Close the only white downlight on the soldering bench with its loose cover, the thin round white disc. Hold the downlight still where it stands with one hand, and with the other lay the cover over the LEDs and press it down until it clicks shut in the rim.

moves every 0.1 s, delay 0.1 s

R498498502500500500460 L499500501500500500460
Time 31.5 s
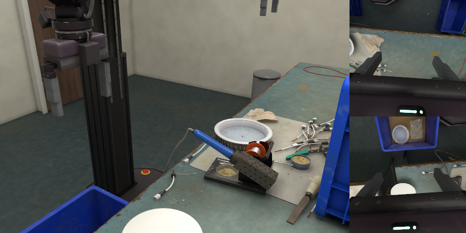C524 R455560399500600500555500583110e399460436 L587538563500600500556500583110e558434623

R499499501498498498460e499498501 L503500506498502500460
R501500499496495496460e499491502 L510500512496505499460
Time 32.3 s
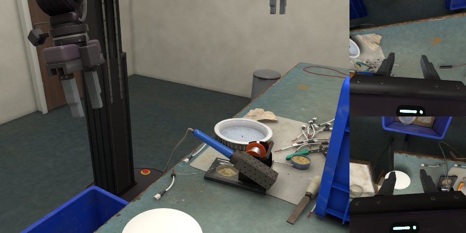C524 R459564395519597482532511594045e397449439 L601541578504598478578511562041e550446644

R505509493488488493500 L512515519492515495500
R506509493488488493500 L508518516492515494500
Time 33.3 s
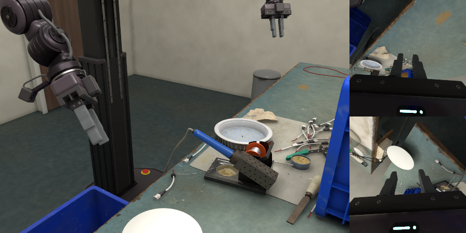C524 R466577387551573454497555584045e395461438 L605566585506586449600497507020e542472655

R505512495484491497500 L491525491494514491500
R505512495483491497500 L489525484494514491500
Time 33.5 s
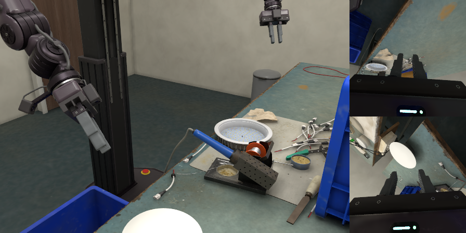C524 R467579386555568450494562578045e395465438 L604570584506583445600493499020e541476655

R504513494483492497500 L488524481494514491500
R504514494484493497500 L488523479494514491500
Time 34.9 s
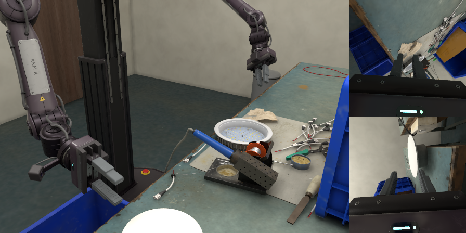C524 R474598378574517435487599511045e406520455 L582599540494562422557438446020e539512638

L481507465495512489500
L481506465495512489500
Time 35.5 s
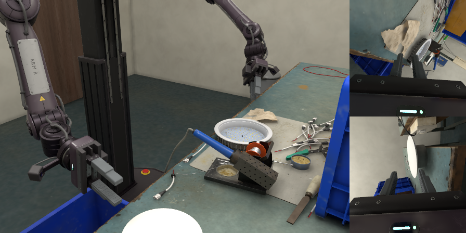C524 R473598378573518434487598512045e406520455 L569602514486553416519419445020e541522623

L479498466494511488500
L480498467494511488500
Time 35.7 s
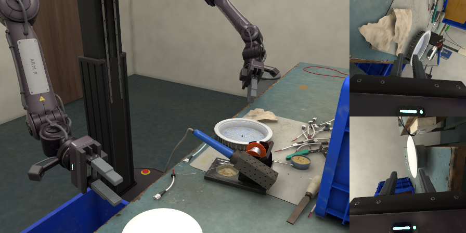C524 R473598378573518434487598512045e406520455 L564602507483551415506415448020e541523618

L482498471494510490500
L486498477495508492500
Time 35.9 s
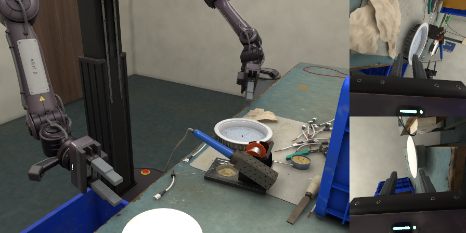C524 R473598378573518434487598512045e406520455 L561602501481549415497413451020e542524616

L491499487497505495500
L497499496
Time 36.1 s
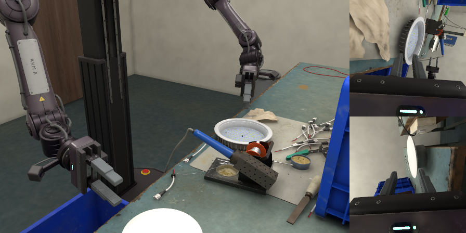C524 R473598378573518434487598512045e406519455 L558602496479547414489412454020e542525611

hold
hold
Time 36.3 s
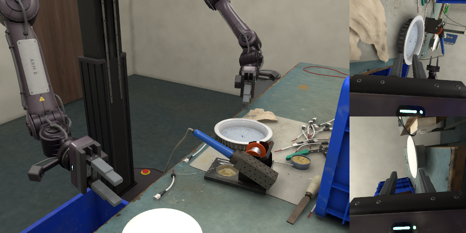C524 R473598378573518434487598512045e406519455 L558602496478547414489412454020e542525611

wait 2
L499499502
R500498502
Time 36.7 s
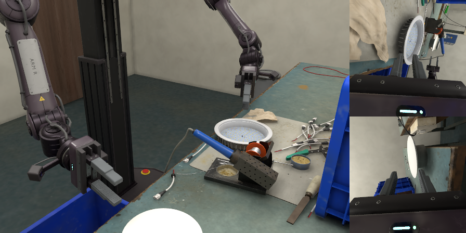C524 R473598378573518434487598512045e406520455 L558602496478547414489412454020e542525611

hold
R499498502 L500499502
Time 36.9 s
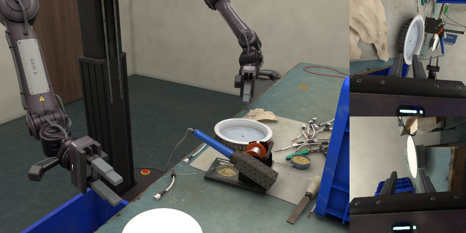C524 R473598378573518434487598512045e405519455 L558602496478547414489412454020e542525611

hold
hold
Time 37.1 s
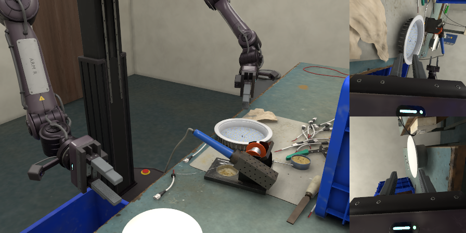C524 R473598378573518434487598512045e405519455 L558602496479547414489412454020e542525611

R509505494 L497508494
R517511486 L496515487
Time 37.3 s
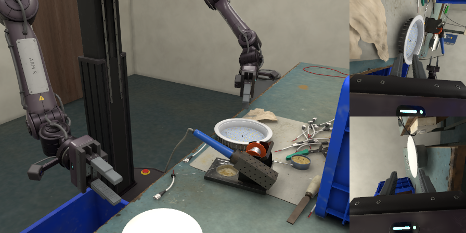C524 R473598378573518434487598512045e408521455 L558602496479547414489412454020e542526609

R519511484 L496515485
R517507485 L497511486
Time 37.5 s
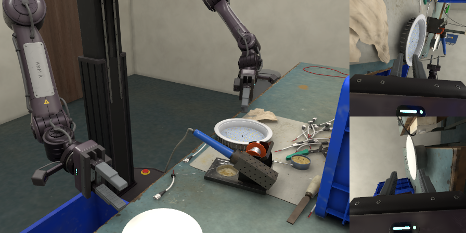C524 R477600375574517435487598512045e411523456 L557605493478547414489412454020e542527607

R514504488 L496508488
R512502491 L496506489
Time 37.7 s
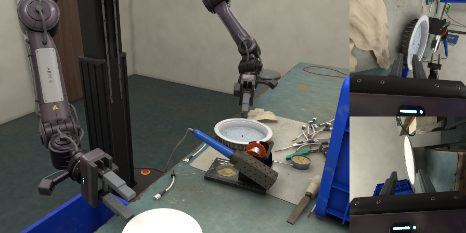C524 R482603371574517435487598512045e422528458 L556608489478547414489412454020e541528600

R507500495 L497503494
hold
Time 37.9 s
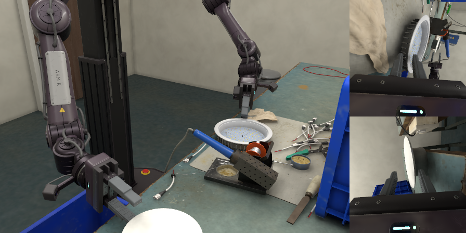C524 R484603369574517435487599512045e427529459 L555610486478547414489412455020e540529598

hold
R499498501500500500460 L500499502500500500481
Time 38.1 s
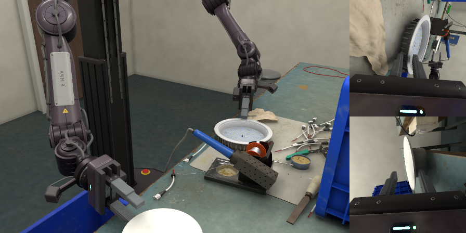C524 R485604368574517435487598512045e427529459 L555610486478547414489412454020e540529598

R500498501500500500460
R500498502500500500460 L500499501
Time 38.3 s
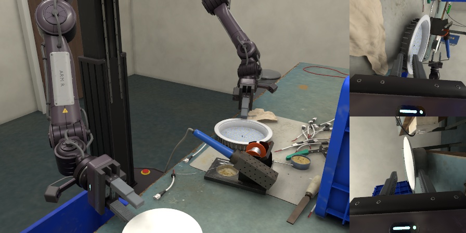C524 R484603368574517435487598512045e427529459 L555610486478547414489412454020e540529598

R500498502500500500460
hold
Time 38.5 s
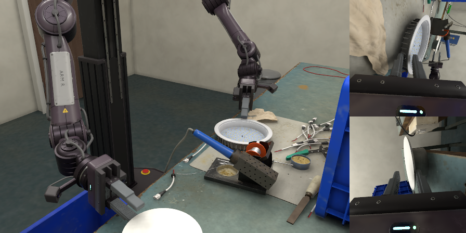C524 R484603368574518435487598512026e427529459 L555610486478547414489412454012e540529598

hold
hold
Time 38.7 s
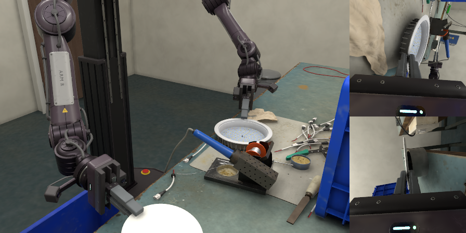C524 R484603369574517435487598512005e427529459 L555610486478546414489411455005e540529598

hold
R500497501
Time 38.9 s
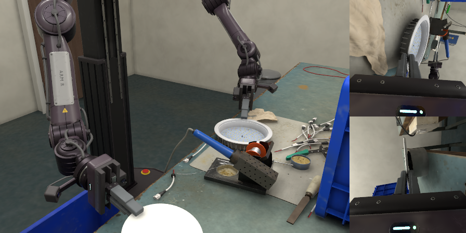C524 R484603368574517435487599512005e427529459 L555610486478546414489411455005e540529598

R499486501e480487488
R496475503e463474478
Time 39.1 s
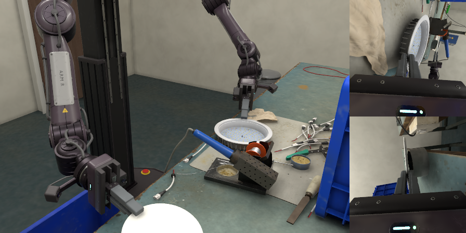C524 R485603369574517434488599512004e426529458 L555610486478546414489411455005e540529598

R493472506e462470478
R495473507
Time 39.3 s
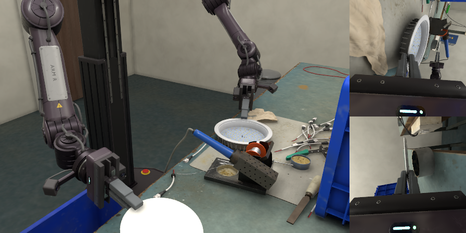C524 R484598369573518434487598512004e417523453 L555610486478546414489411455005e540528598

R499482505
hold
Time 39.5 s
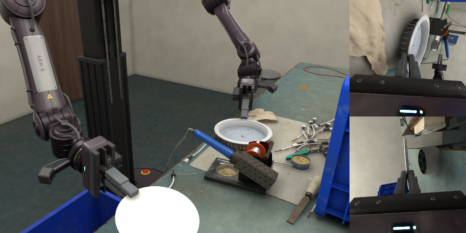C524 R482592370573518434487598512004e410516449 L555610486478546414489411455005e540529598

R501498502
hold
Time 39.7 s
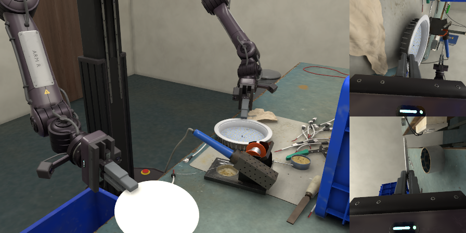C524 R482591370574518435487598512004e409515449 L555610486478546414489411455005e540529598

R500497502
R502488506499499500500
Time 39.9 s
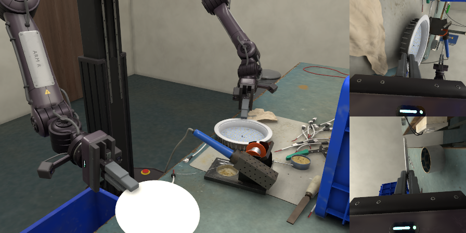C524 R483591370574518435487598512004e409515449 L555610486478546414489411455005e540529598

R505477513499497500500
R508467520499494499500
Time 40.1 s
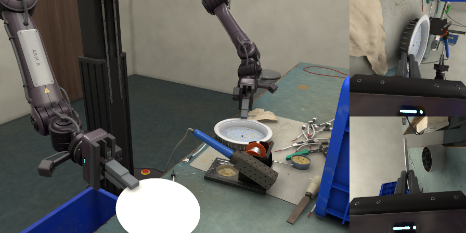C524 R483589371574517435487598512004e407513448 L555610486478546414489411455005e540529598

R511461526500493499500
R513465532500493499500
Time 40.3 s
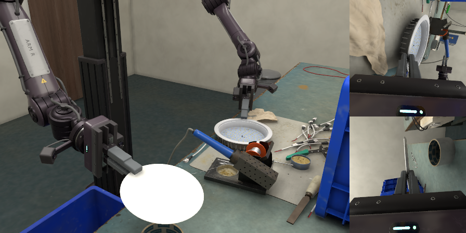C524 R485582375576517438487599511004e403506445 L555610486478546414489411455005e540529598

R516473536499492499500
R518484541499492499500
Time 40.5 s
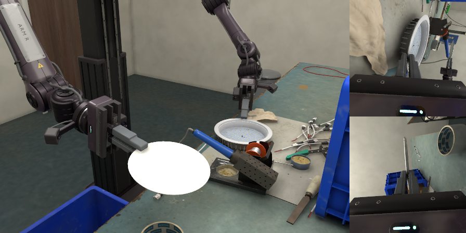C524 R487574382579517442487599510004e399498443 L555610486478546414489411455005e540529598

R519491545499493499500
R519496548500493499500
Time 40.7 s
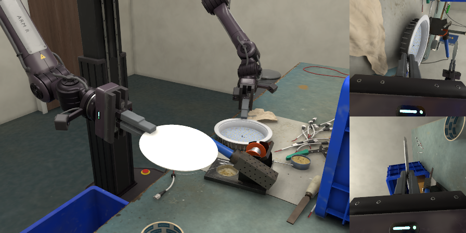C524 R492570393584516448487599509004e397495442 L555610486478546414489411455005e540529598

R520498549500492499500
R520499550499492498500
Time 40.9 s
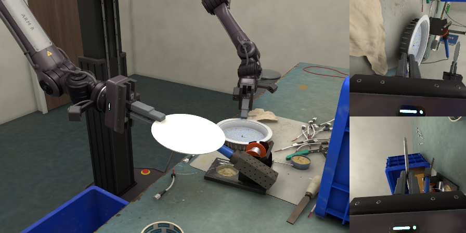C524 R496570401586516451487599508004e397495442 L555610486478546414489411455005e540529598

R520499550499493498500e505510502
R521499550500493499500
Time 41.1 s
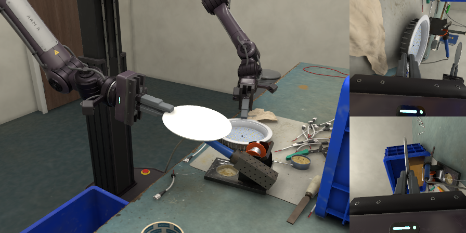C524 R501570415589514457487599507004e398498443 L555610486478546414489411455005e540529598

R521498549500493499500
R520499550499492499500
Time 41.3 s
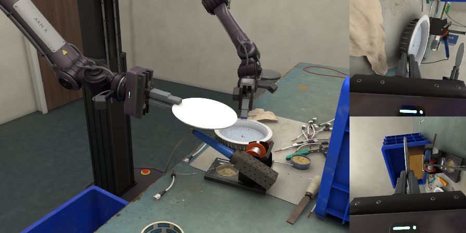C524 R505569423591514461488599506004e399499443 L555610486478546414489411455005e540529598

R519499550499492499500
R519501548500493499500
